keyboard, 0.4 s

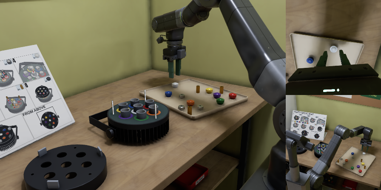R 129 341 1201, 0 100 0, 67 0 74, 40. Base. Camera 414, -1 34 94, 100 4 0

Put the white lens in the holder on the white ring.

> d1 f14
